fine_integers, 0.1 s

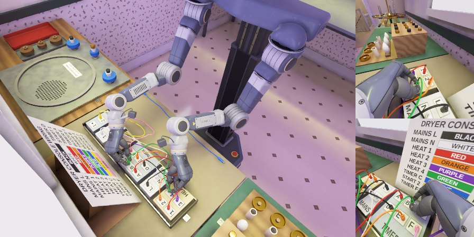R 672 10 74, -13 54 -83, 97 25 1, 0, tips 15 38 124, 16 58 126, 7 45 63, -10 43 57, -22 42 51. L 623 212 75, 57 -1 -82, -1 -100 1, 0, tips 16 -37 124, 16 -57 125, 7 -45 63, -10 -43 57, -22 -42 51. Base. Camera 883 437 920, -47 -41 -78, -71 70 7
67198,1019,7384,-16106,-20846,-5035,0,1534,3771,12433,1570,5839,12647,685,4498,6347,-1003,4273,5668,-2175,4173,5143,62295,21162,7454,29832,-42,9412,0,1586,-3693,12374,1635,-5737,12503,674,-4493,6315,-1006,-4314,5652,-2200,-4154,5106,0,0,0

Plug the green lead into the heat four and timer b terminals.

67111,1101,6905,-16105,-20833,-4956,0,1635,5515,11786,1871,4033,11995,678,4492,6311,-1005,4326,5605,-2139,4186,5143,62341,21149,6986,29842,-38,9292,0,1679,-5032,11920,1822,-4424,11968,673,-4541,6274,-1012,-4316,5605,-2138,-4177,5157,1,5,5
